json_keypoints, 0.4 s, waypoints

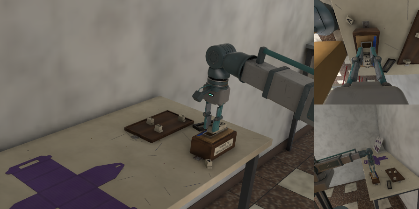R 656 -64 101, 0 0 -100, 100 1 0, 18. Base. Camera 19 989 659, 59 -71 -38, -75 -66 8
{"arm": {"points": [655.7, -63.8, 221.3, 636.4, -63.7, 101.3, 674.9, -63.5, 101.3]}, "base": [0.0, 0.0, 0.000]}

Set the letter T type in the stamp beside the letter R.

{"arm": {"points": [655.8, -65.1, 211.9, 639.4, -65.0, 91.9, 672.2, -64.8, 91.9]}}
